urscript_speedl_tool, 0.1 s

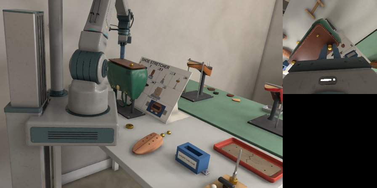R -85 265 1413, 0 100 1, 2 -1 100, 18. Base. Camera 555, 3 32 95, 100 -9 0

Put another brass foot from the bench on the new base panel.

speedl(in_tool([-0.005, -0.002, 0.002, -0.04, 0.03, 2.25]), a=5)
rq_move(255)
set_base([0.000, 0.000, 0.00])
